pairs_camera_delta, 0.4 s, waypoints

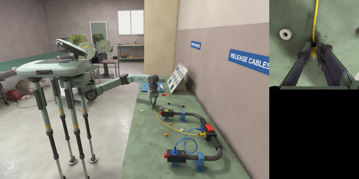R 162 145 1300, 3 93 36, -98 10 -18, 12. Base. Camera 633, -2 -93 -36

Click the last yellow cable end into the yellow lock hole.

position x=-17 y=-83 z=-46 rotation rx=-8.0 ry=-7.3 rz=-19.9 grip=-12 | base forward=+0 left=+0 turn_left=+0.0
